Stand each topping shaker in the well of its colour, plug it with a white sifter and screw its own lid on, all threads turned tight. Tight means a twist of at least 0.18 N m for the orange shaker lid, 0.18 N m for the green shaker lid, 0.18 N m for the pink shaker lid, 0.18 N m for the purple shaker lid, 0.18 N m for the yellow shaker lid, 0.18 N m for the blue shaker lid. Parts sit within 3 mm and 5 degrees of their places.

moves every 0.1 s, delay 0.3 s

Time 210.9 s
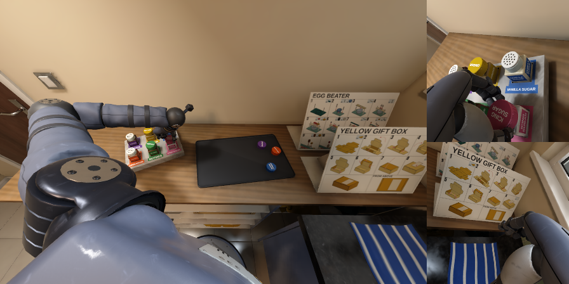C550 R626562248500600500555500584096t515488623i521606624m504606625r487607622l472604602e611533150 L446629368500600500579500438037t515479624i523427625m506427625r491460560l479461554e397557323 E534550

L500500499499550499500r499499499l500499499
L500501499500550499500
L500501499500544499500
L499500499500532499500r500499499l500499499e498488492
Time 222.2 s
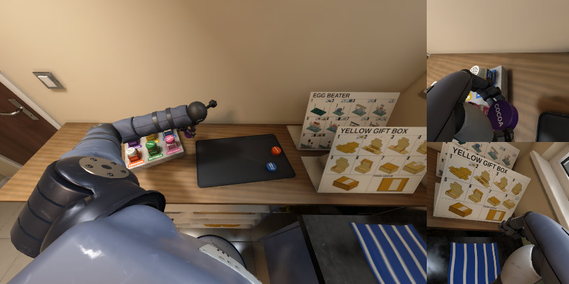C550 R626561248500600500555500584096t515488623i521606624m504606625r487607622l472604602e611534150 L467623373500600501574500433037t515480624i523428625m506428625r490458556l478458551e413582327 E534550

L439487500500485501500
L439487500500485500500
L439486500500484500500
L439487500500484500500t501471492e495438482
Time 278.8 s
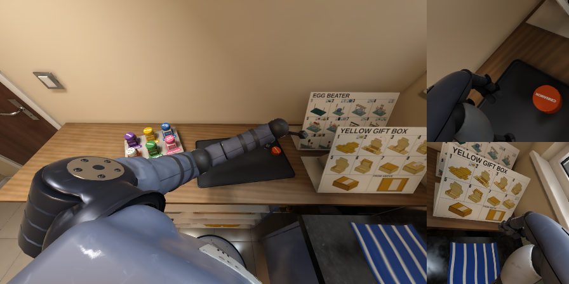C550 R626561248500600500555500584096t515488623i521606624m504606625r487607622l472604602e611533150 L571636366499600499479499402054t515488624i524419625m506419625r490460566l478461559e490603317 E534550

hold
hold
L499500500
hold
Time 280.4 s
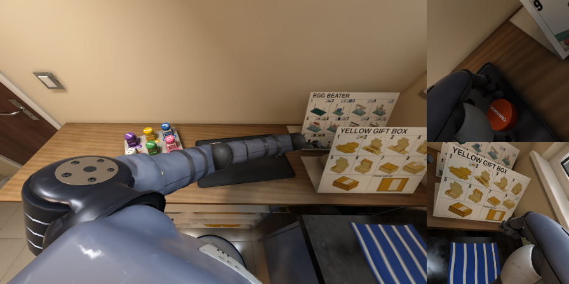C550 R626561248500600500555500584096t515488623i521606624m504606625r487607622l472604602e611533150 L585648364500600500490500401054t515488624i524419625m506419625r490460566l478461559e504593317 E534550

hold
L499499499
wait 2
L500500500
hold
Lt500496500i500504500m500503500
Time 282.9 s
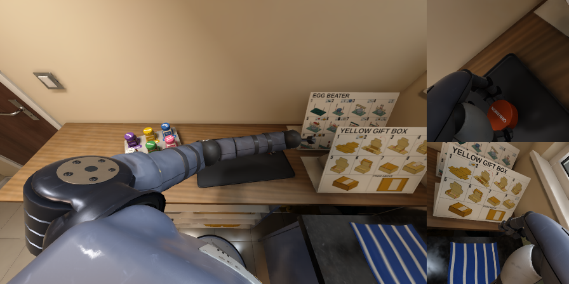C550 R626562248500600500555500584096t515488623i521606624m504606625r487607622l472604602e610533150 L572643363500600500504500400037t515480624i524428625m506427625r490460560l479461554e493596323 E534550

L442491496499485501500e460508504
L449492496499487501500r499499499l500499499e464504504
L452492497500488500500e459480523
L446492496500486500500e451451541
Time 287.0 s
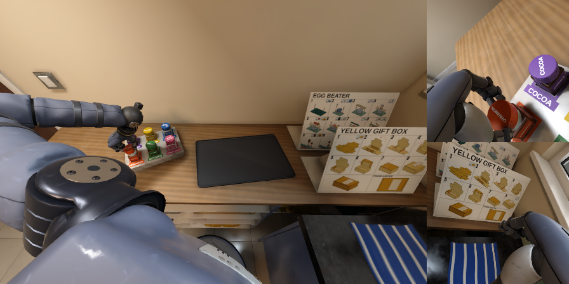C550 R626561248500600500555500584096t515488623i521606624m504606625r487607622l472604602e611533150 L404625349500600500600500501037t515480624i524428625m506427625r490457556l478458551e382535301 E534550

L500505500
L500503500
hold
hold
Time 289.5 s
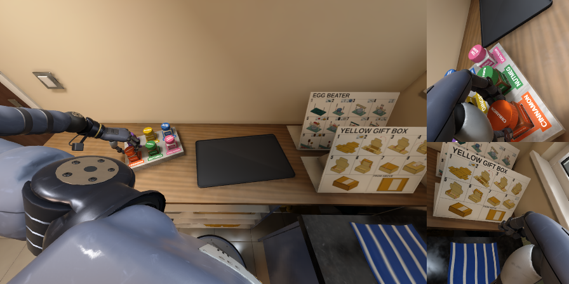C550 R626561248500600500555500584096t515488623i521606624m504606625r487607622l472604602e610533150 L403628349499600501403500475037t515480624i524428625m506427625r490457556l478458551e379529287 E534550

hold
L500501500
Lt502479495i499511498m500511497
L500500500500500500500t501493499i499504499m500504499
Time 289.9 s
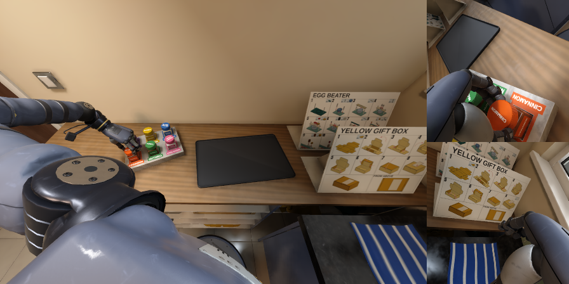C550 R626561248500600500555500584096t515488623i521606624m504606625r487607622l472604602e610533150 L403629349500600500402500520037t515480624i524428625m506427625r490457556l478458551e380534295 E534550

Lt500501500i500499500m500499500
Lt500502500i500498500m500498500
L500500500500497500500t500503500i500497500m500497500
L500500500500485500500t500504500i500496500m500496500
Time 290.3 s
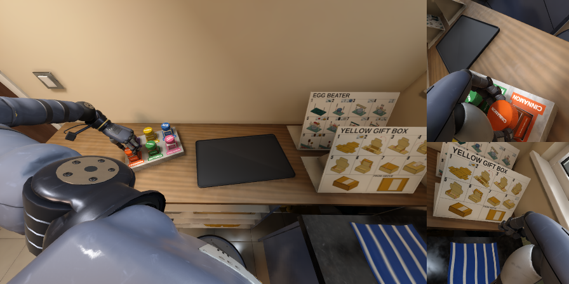C550 R626561248500600500555500584096t515488623i521606624m504606625r487607622l472604602e611533150 L404628349500600500402500521039t515481624i524428625m506427625r490457556l478458551e380534295 E534550

L500500500500472500500t500504500i500495500m500495500r500502504l501502503e495491481
L501499499501461500500l500501503
L501499499501453500500r500502507l500501504
L500499499500449500500r500500504l500501502
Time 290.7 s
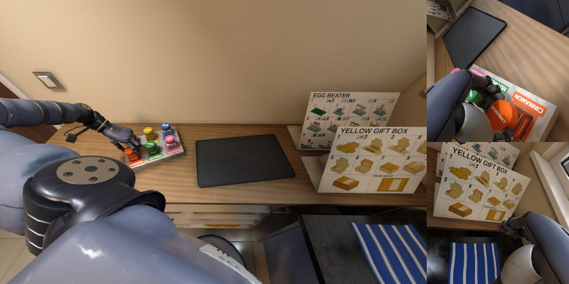C550 R626561248500600500555500584096t515488623i521606624m504606625r487607622l472604602e611533150 L403629349500600500400500505047t515485624i524424625m506423625r490457556l478458551e380532294 E534550

L501499500501449499500i499499500r500500504l501502504
L501500500501449499500r500500502
L501500501501449500500t500499500r500500502l501500504
L500500501500450500500r500500502l500500502
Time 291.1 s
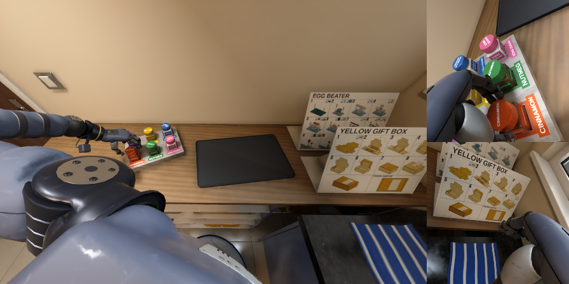C550 R626562248500600500555500584096t515488623i521606624m504606625r487607622l472604602e611533150 L404629349500600500421500438051t515487624i524421625m506420625r490459563l478460555e379525283 E534550

L500500502500450500500e506490512
L500500502501450501500r500501501
L500500501501450501500
L500500501500449500500e500514522
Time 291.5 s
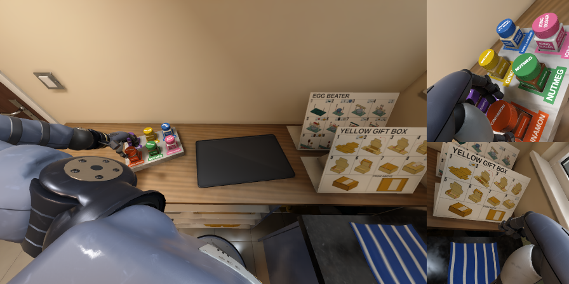C550 R626562248500600500555500584096t515488623i521606624m504606625r487607622l472604602e611533150 L404629349501600500487500401051t515486624i523420625m506420625r490459565l479461559e381518280 E534550

L500500501500449500500
L499501501499450501500
L500501502499450500500
L500500502500450500500
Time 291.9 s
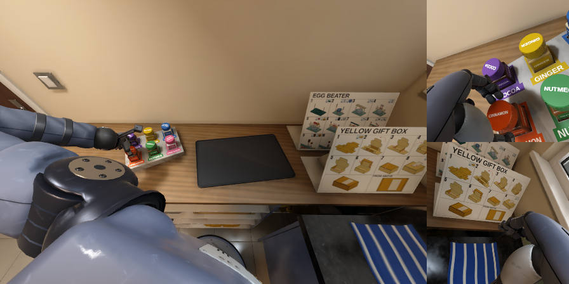C550 R626561248500600500555500584096t515488623i521606624m504606625r487607622l472604602e611533150 L404629349501600501561500421051t515486624i523420625m506420625r490460566l478461559e381520288 E534550

L500500502500453501500
L501500503500471501500
L501500503500490500500
hold
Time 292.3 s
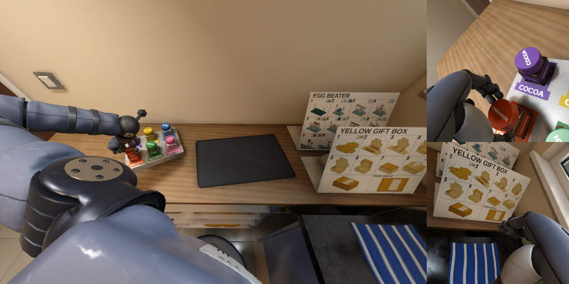C550 R626561248500600500555500584096t515488623i521606624m504606625r487607622l472604602e611533150 L404629348500600500599500484051t515486624i523420625m506420625r490460566l478461559e382532298 E534550

hold
Lt500496500i500504500m500504500
Lt500495500i500505500m500505500
Lm500505500
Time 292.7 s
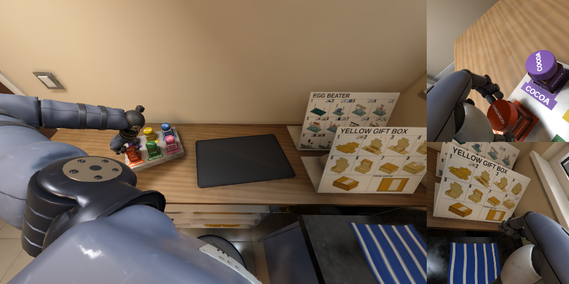C550 R626561248500600500555500584096t515488623i521606624m504606625r487607622l472604602e611533150 L404629349500600500600500502051t515486624i523420625m506420625r490460566l478461559e383536303 E534550

L500500500t500496500i500505500m500505500
Lt500497500i500505500m500501500
Lt500501500i501500500
Lt501490498i500504499m500505498r500500499l501500499
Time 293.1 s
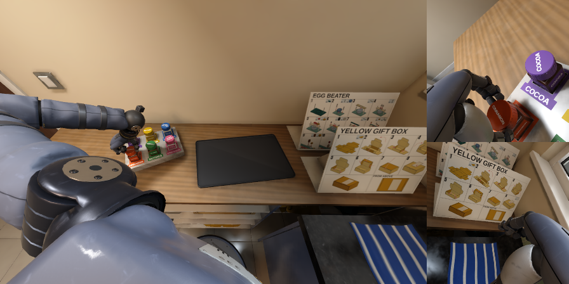C550 R626561248500600500555500584096t515488623i521606624m504606625r487607622l472604602e611533150 L404629349500600500600500502042t515482624i523425625m506424625r490460566l478461559e383536302 E534550

Lt502479496i499509498m500511497r500500497l501500497
L500500500500502500500t502472493i498513497m499514496
L500500500500514500500i498513497r500500497l501500497
L500500500500528500500t502473493i498515497m500515496r500500497l501499497
L499500500500540500500
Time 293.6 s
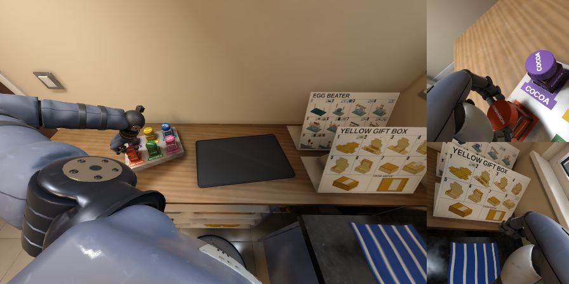C550 R626561248500600500555500584096t515488623i521606624m504606625r487607622l472604602e611533150 L404629349500600500600500501038t515479624i524427625m506426625r490460564l479461558e383536303 E534550

L499500499500547500500t502473492r500500497l500500498e496474475
L500500499500550500500t502472492l500500498
L500500500501551500500r500499497
L500500500501551500500
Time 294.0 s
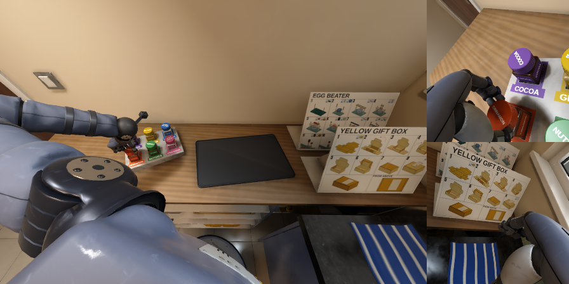C550 R626562248500600500555500584096t515488623i521606624m504606625r487607622l472604602e610533150 L404629349500600500589500455037t515479624i524428625m506427625r490460561l479460554e382530298 E534550

L500500500500551500500l500499499
L500500500500551500500
L500500500500551499500r500499499l500499499
L500500500500550499500
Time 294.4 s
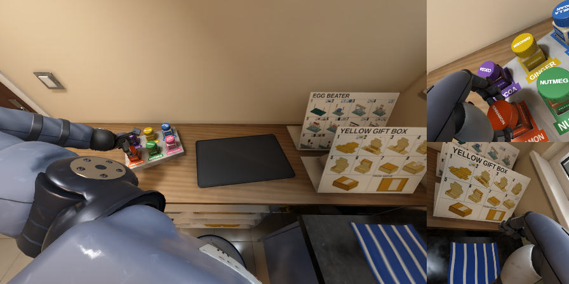C550 R626562248500600500555500584096t515488623i521606624m504606625r487607622l472604602e611533150 L404629349500600500532501405037t515479624i524428625m506427625r490459558l479460552e382519287 E534550

L499500500500550500500
L500500500500551500500r499499499l500499499
L500500500500551500500
L500500500500550499500
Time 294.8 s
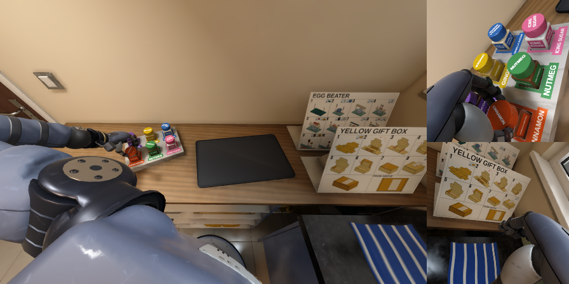C550 R626562248500600500555500584096t515488623i521606624m504606625r487607622l472604602e611533150 L404629349500600500457500410037t515479624i524428625m506427625r490458557l479459551e380519280 E534550

L500500500499550499500
L500500500499551500500
L500500500500547500500e505520529
L500500500500529500500
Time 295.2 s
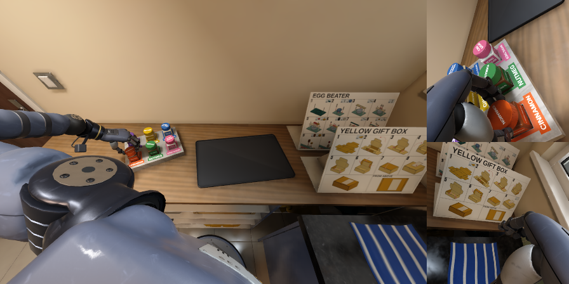C550 R626562248500600500555500584096t515488623i521606624m504606625r487607622l472604602e610533150 L403629349500600501406500466037t515479624i524427625m506427625r490458556l478458551e378528283 E534550

L500500500
hold
L500500500500500500500
L500500500
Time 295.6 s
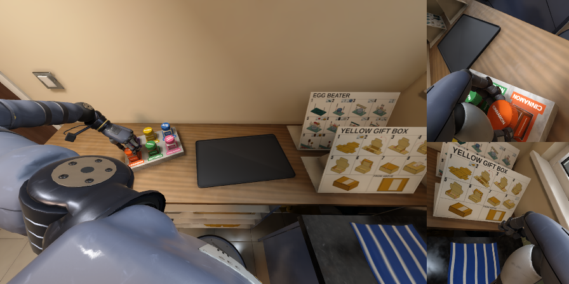C550 R626561248500600500555500584096t515488623i521606624m504606625r487607622l472604602e610533149 L403629349500600501402500520037t515479624i524427625m506427625r490458556l478458551e380535294 E534550

Lt500479495i499510498m500511497r500499500
Lt500493499i500504499m500504499r500499500
Lt500501500i500499500m500499500r500501500
Lt500502500i500498500m500498500r500501500
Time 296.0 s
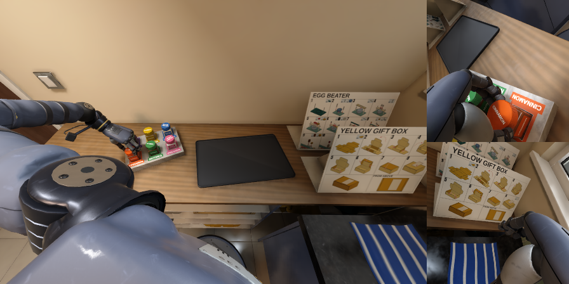C550 R626561248500600500555500584096t515488623i521606624m504606625r487607622l472604602e611533150 L403629349500600501402500521037t515479624i524427625m506427625r490458556l478458551e380535295 E534550

L500500500500498500500t500503500i499497500m500497500
L500500500500486500500t500504500i500496500m500496500
L500500500500472500500t500505500i500494500m500495500r500500503l500502504
L501499499500460500500i500497500m500497500r500501504l500501503
L501499499500453500500t500502500r500501507l501502505
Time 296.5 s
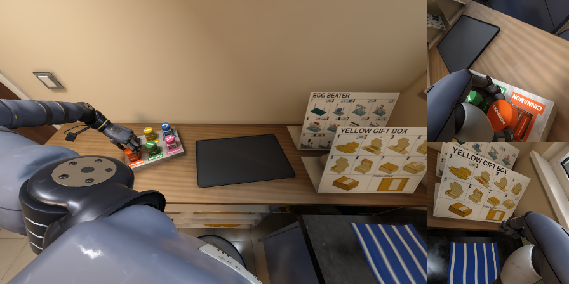C550 R626561248500600500555500584096t515488623i521606624m504606625r487607622l472604602e611533150 L403629349500600501402500519043t515482624i524425625m506424626r490458556l478458551e380535294 E534550

L501499499500450500500l501501503e498482472
L501500500500449499500r500501504l500500502
L501500500501449499500r500500502l500500502
L500500500501450500500t500499500r500500502
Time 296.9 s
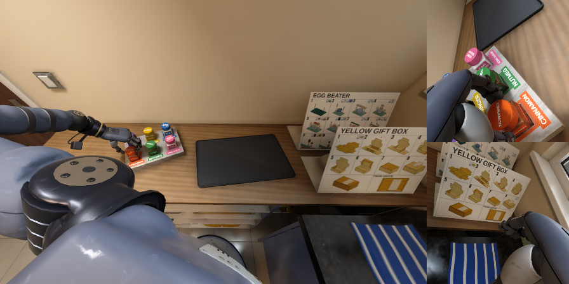C550 R626561248500600500555500584096t515488623i521606624m504606625r487607622l472604602e611533150 L404629349500600500407500464052t515487624i524420625m506420626r490459561l478460554e379528285 E534550

L500499501500450500500
L500499502500449500500r500500501l500500502
L500500502500449501500
L500501501500450501500
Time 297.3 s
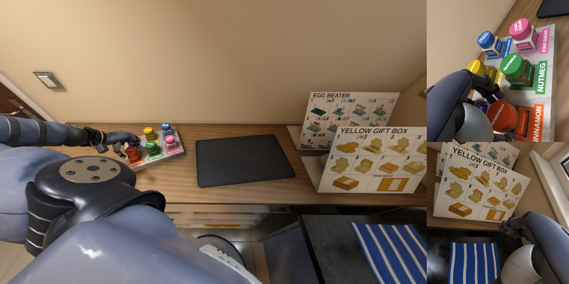C550 R626561248500600500555500584096t515488623i521606624m504606625r487607622l472604602e611533150 L404629349501600500459501409052t515487624i524420625m506420626r490460565l478461557e380520279 E534550

L499501501500450501500l501500501e501514524
L499500501500450500500
L500500501500450500500
L501500502500449501500
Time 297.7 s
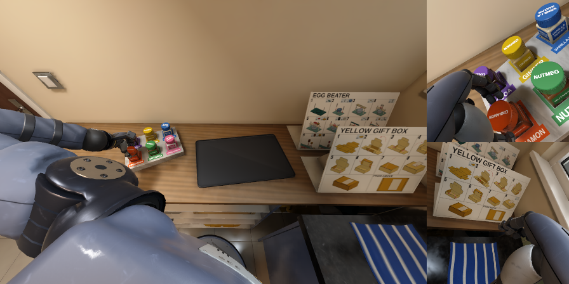C550 R626561248500600500555500584096t515488623i521606624m504606625r487607622l472604602e611533150 L404629349501600500535500406051t515486624i524420625m506420626r490460566l478461559e382518286 E534550

L500500503499449501500
L500500503500453500500
L501500503500471500500
L501500502
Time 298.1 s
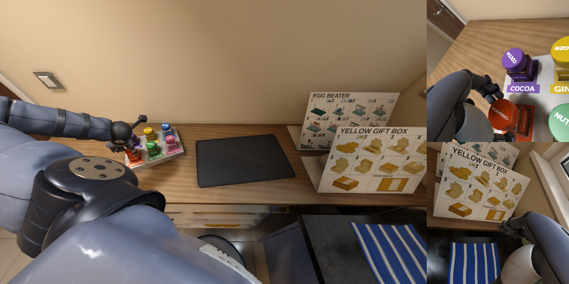C550 R626561248500600500555500584096t515488623i521606624m504606625r487607622l472604602e611533150 L404629349500600501590500457051t515486624i524420625m506420626r490460566l479461560e382528296 E534550

hold
hold
Lt500495500i500505500m500506500
hold
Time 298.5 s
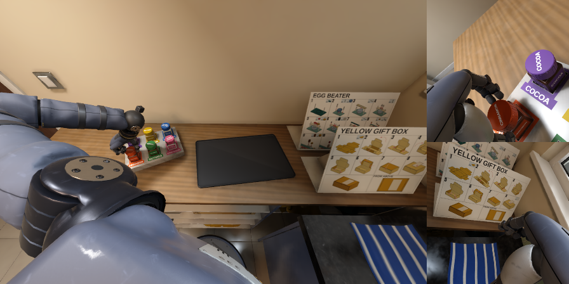C550 R626561248500600500555500584096t515488623i521606624m504606625r487607622l472604602e611533149 L404629349500600500600500501051t515486624i524420625m506420626r490460566l479461560e383535302 E534550

Lt500495500i500505500m500506500
Lt500496500i500505500m500506500
Lt500501500i500505500m500501500
Lt500496500i500502500m500503499
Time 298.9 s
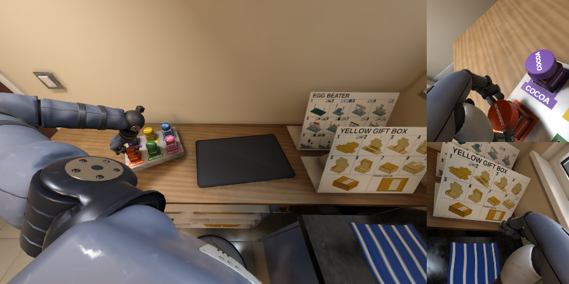C550 R626561248500600500555500584096t515488623i521606624m504606625r487607622l472604602e611533150 L404629349500600500600500501044t515483624i524424625m506424626r490460566l479461560e383535303 E534550

Lt501484497i499506499m500507497r500500498l500500498
Lt502472493i498511497m500512496r500500497
L500500500500507500500t502471492i498513497m500514496l501500497
L500500500500521500500t502471491i499515496m500516495r500500497
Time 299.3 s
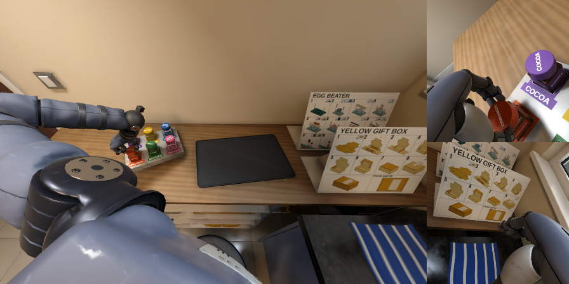C550 R626561248500600500555500584096t515488623i521606624m504606625r487607622l472604602e611533150 L404629349500600500600500501041t515482625i524427626m506427626r490460566l479461560e383535303 E534550

L500500500501534500500r500500497l501500498
L500500499501544500500l500500498
L500500500500549500500t502471492r500500497l500500498e497473475
L500500500500551500500
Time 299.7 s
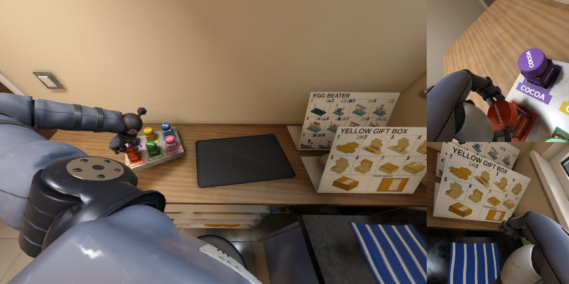C550 R626561248500600500555500584096t515488623i521606624m504606625r487607622l472604602e611533150 L404629349500600500598500479037t516480624i524427625m506427625r490460562l479461557e383533301 E534550

L500500500501551500500r500499497l500499498
L500500500501551500500
L501500501500551500500
L501500501500550500500r500499498l500499498
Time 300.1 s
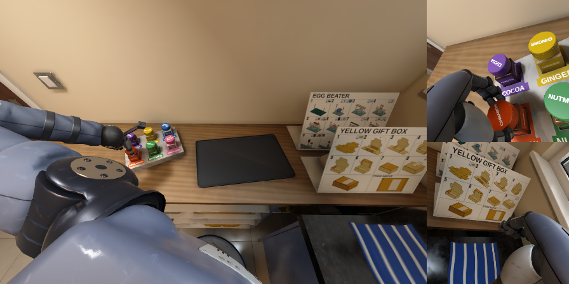C550 R626562248500600500555500584096t515488623i521606624m504606625r487607622l472604602e611533150 L404629349500600500558500418037t515480624i525428625m506427625r490460559l479460554e382522291 E534550

L500500500500550500500
L499500499500551499500
L500500500500551499500m499515495r499499499
L500500500500551499500
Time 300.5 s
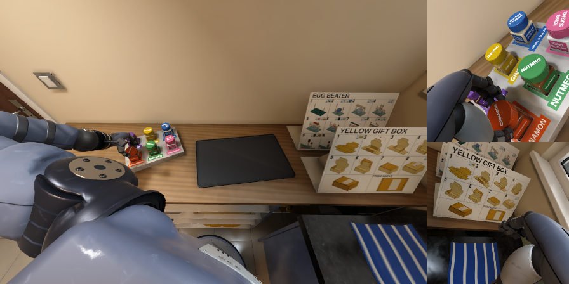C550 R626562248500600500555500584096t515488623i521606624m504606625r487607622l472604602e611533150 L404629349500600500484500401037t515480624i525428625m506428625r490459557l478459552e382517283 E534550

L500500500500544500500
L501500500500531500500
L501500500500523499500
L500500500500520499500
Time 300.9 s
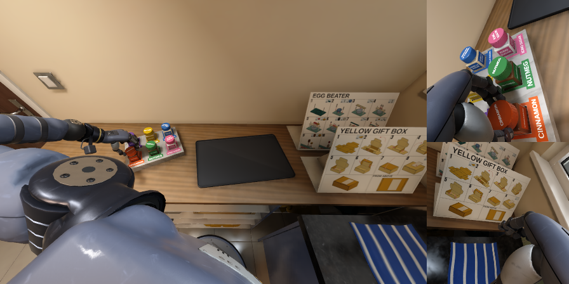C550 R626562248500600500555500584096t515488623i521606624m504606625r487607622l472604602e611533150 L404629349500600500420500440037t515480624i525428625m506428625r490458556l478459551e378526280 E534550

L500500500500520500500e501509512
L500500500500520500500
L500500500500520500500
L500500500500521500500
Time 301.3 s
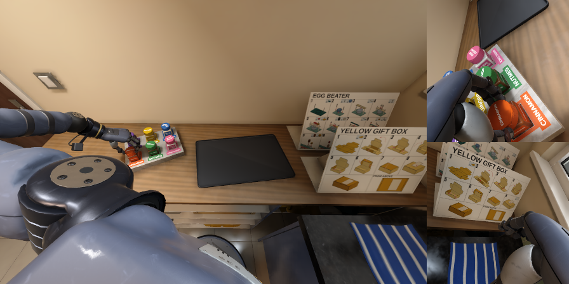C550 R626562248500600500555500584096t515488623i521606624m504606625r487607622l472604602e611533150 L404629349500600501404501473037t516480624i524428625m506428625r490458556l478459551e378530285 E534550

L500500500499516500500
L500500499499507500500
L500500499500502500500t496471491i498515497m501513496r500499500
hold
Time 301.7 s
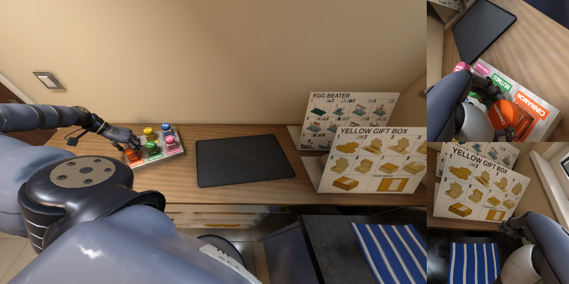C550 R626561248500600500555500584096t515488623i521606624m504606625r487607622l472604602e611533149 L404629349501600501400501503037t519480624i524427625m505429625r490458556l478459551e379533290 E534550

hold
Lt497485497i500508499m500507498
L500500500t500501500i501500500m500501500r500501500
Lt500502500i500499500m500499500
L501498500500500500500t500503500i500498500m500498500
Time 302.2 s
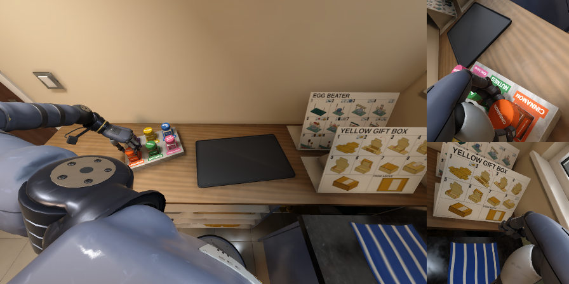C550 R626561248500600500555500584096t515488623i521606624m504606625r487607622l472604602e611533150 L404629349501600501400500506037t520480624i523426626m506428625r490457556l478459551e379534292 E534550

L501490501500496500500t500503500i500497500m500496500
L503481504500492500500t499507500i500493500m500491500r500501502l500501501e497495488
L508477510500486500500t497505500i500495500m500493500r500503503l501503503
L514478517500480500500t496503500m501496500r500501506l501502505
L520483525500477500500l500501503
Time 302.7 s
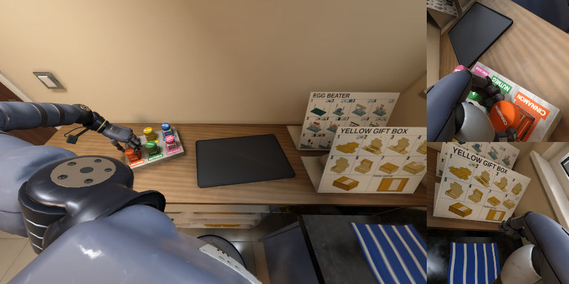C550 R626561248500600500555500584096t515488623i521606624m504606625r487607622l472604602e611533150 L404627349500600500400500503044t520484624i524424626m505426626r490458556l478459551e379533291 E534550

L526488533500477500500r500501503l500500502
L531495540500477500500t499499500r500500502l500500502
L534500544500477500500r500500502
L536503545500477500500r500500502l501500502e510506529
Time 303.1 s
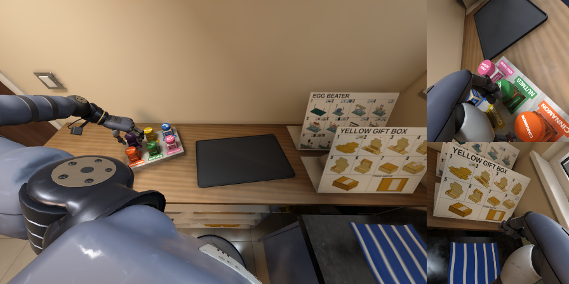C550 R626562248500600500555500584096t515488623i521606624m504606625r487607622l472604602e611533150 L409619357500600500403500476054t516488625i524419626m506419626r490460562l479461556e379530288 E534550

L535505543501477500500r500500502l501500502e511510530
L530507537501477500500r500500502e511510527
L524508530501478500500
L515507519501484500500l500500501
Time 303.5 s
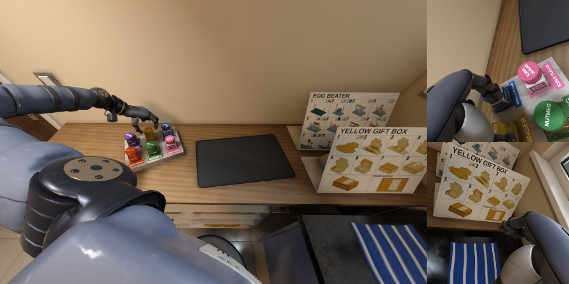C550 R626562248500600500555500584096t515488623i521606624m504606625r487607622l472604602e611533150 L424618375500600499417499444054t516488625i524419626m506419626r490460564l478461558e382531299 E534550

L507506509501491500500
L502504504500494500500
L500504503500494500500e507490508
L501505503501495500500e512481512
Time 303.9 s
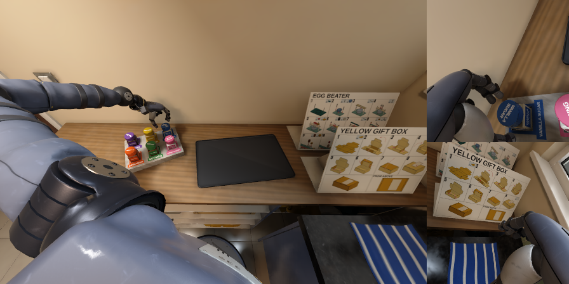C550 R626562248500600500555500584096t515488623i521606624m504606625r487607622l472604602e610533149 L434621388500600500438500422054t516488625i524419626m506419626r490460566l479461559e386535309 E534550

L504505502500497500500e512485512
L504502501
hold
hold
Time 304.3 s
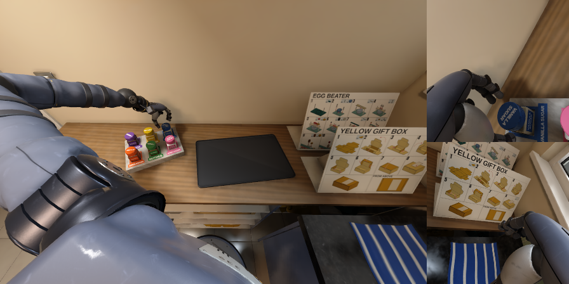C550 R626561248500600500555500584096t515488623i521606624m504606625r487607622l472604602e611533150 L435623390500600500445500417054t516488625i524419626m506419626r490460566l479461560e390531312 E534550

hold
hold
L499507500
L499514500
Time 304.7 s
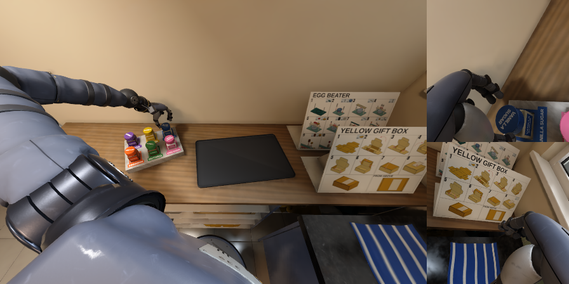C550 R626561248500600500555500584096t515488623i521606624m504606625r487607622l472604602e611533150 L436623390500600500446500416054t516488625i524419626m506419626r490460566l479461560e391529314 E534550

L499515500
L499512500e502503504
Le502500503
hold
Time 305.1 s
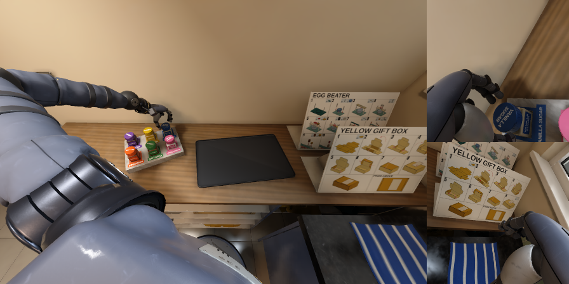C550 R626561248500600500555500584096t515488623i521606624m504606625r487607622l472604602e611533150 L436626390500600500446500416054t516488625i524419626m506419626r490460566l479461560e391531314 E534550

hold
L500500499
Lt499496500i500504500m500505500
Lt499495500i500505500m500506500
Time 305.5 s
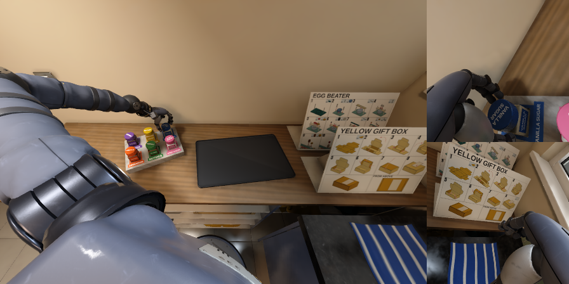C550 R626561248500600500555500584096t515488623i521606624m504606625r487607622l472604602e611533150 L436629390500600500446500416054t516488625i524419626m506419626r490460566l479461560e392533315 E534550

Lt500495500i500505500m500506500
Lt500496500i500506500m500506500
L500500500t500496500i500506500m500501500
Lt500496500i500506500
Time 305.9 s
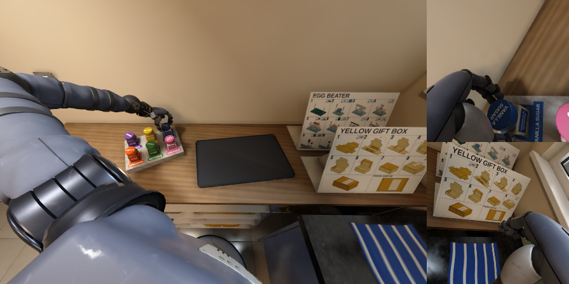C550 R626561248500600500555500584096t515488623i521606624m504606625r487607622l472604602e611533150 L436629390500600500446500416047t515485625i524422626m506423626r490460566l479461560e392533315 E534550

Lt500494499i500503499m500504498
Lt501484497i499508498m500511497r500499498l500499498
Lt502480495i499510497m500512496r500500497l501500497
Lm500510497r500500497l501499497
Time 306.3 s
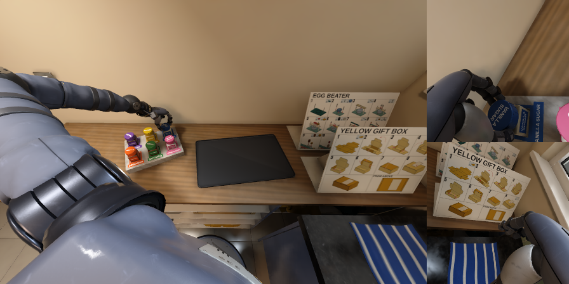C550 R626562248500600500555500584096t515488623i521606624m504606625r487607622l472604602e610533150 L436629390500600500446500416041t515482625i524427626m506425626r490460566l479461560e391533315 E534550

L500500500500502501500t502479495i499512498m499512497r500500497l501499497
L500500500500509501500t501478495r500500497
L500500500500516500500r500500497l500500498
L500500499500520500500t500476494i498513497m500513496r500500497l500500498
